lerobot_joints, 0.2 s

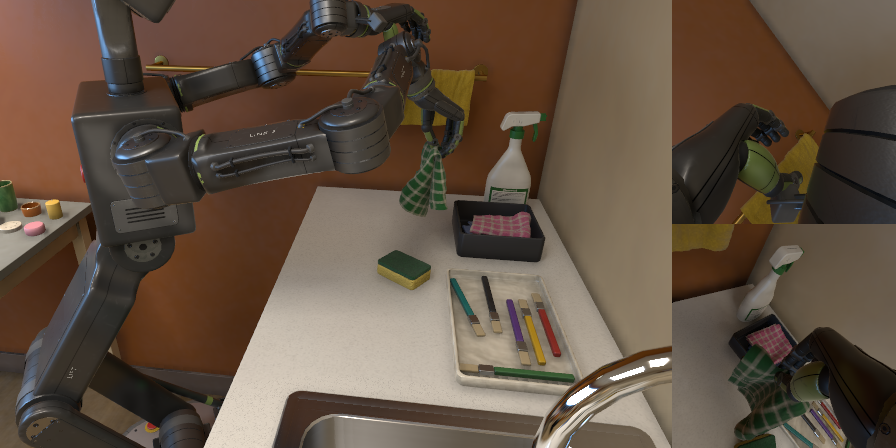R joints 104 31 -85 84 69 -84 60, 603 -149 1141, -1 1 -100, 99 -14 -1, 0, tips 16 47 122, 17 59 126, 4 52 125, -12 49 121, -27 51 109. L joints 101 -3 -64 79 13 -104 65, 595 -41 1327, 65 16 -74, -72 -18 -67, 52, tips 15 -14 124, 21 -80 125, 4 -81 125, -12 -81 122, -27 -82 109. Torso joints 441. Base. Camera 30 -1000 1483, 33 82 -46, 93 -37 0
{"right_j1.pos": 104.1, "right_j2.pos": 31.5, "right_j3.pos": -85.4, "right_j4.pos": 83.5, "right_j5.pos": 69.3, "right_j6.pos": -84.4, "right_j7.pos": 59.8, "right_grip.pos": 0, "right_thumb_x.pos": 16.3, "right_thumb_y.pos": 46.7, "right_thumb_z.pos": 121.9, "right_index_x.pos": 16.5, "right_index_y.pos": 59.2, "right_index_z.pos": 126.5, "right_middle_x.pos": 3.8, "right_middle_y.pos": 52.4, "right_middle_z.pos": 124.7, "right_ring_x.pos": -12.3, "right_ring_y.pos": 48.9, "right_ring_z.pos": 121.3, "right_little_x.pos": -27.1, "right_little_y.pos": 51.1, "right_little_z.pos": 109.4, "left_j1.pos": 101.5, "left_j2.pos": -3.1, "left_j3.pos": -64.3, "left_j4.pos": 78.7, "left_j5.pos": 12.5, "left_j6.pos": -103.7, "left_j7.pos": 65.4, "left_grip.pos": 54, "left_thumb_x.pos": 14.9, "left_thumb_y.pos": -13.6, "left_thumb_z.pos": 124.2, "left_index_x.pos": 21.1, "left_index_y.pos": -80.1, "left_index_z.pos": 125.3, "left_middle_x.pos": 3.7, "left_middle_y.pos": -80.6, "left_middle_z.pos": 125.0, "left_ring_x.pos": -12.1, "left_ring_y.pos": -80.6, "left_ring_z.pos": 122.0, "left_little_x.pos": -27.4, "left_little_y.pos": -82.5, "left_little_z.pos": 109.5, "t1.pos": 440.7, "forward.pos": 0.0, "left.pos": 0.0, "turn_left.pos": 0.0}

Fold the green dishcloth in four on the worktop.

{"right_j1.pos": 104.1, "right_j2.pos": 31.5, "right_j3.pos": -85.4, "right_j4.pos": 83.7, "right_j5.pos": 69.2, "right_j6.pos": -84.4, "right_j7.pos": 59.9, "right_grip.pos": 0, "right_thumb_x.pos": 19.3, "right_thumb_y.pos": 70.9, "right_thumb_z.pos": 108.6, "right_index_x.pos": 19.6, "right_index_y.pos": 37.1, "right_index_z.pos": 117.9, "right_middle_x.pos": 4.7, "right_middle_y.pos": 45.1, "right_middle_z.pos": 120.7, "right_ring_x.pos": -12.3, "right_ring_y.pos": 48.8, "right_ring_z.pos": 121.3, "right_little_x.pos": -27.2, "right_little_y.pos": 51.5, "right_little_z.pos": 109.4, "left_j1.pos": 101.5, "left_j2.pos": -3.1, "left_j3.pos": -64.3, "left_j4.pos": 78.7, "left_j5.pos": 12.5, "left_j6.pos": -103.7, "left_j7.pos": 65.4, "left_grip.pos": 54, "left_thumb_x.pos": 15.0, "left_thumb_y.pos": -13.4, "left_thumb_z.pos": 124.2, "left_index_x.pos": 21.1, "left_index_y.pos": -79.9, "left_index_z.pos": 125.2, "left_middle_x.pos": 3.7, "left_middle_y.pos": -80.6, "left_middle_z.pos": 124.9, "left_ring_x.pos": -12.1, "left_ring_y.pos": -80.8, "left_ring_z.pos": 122.0, "left_little_x.pos": -27.4, "left_little_y.pos": -82.6, "left_little_z.pos": 109.4, "t1.pos": 440.7, "forward.pos": 0.1, "left.pos": 0.1, "turn_left.pos": 0.0}
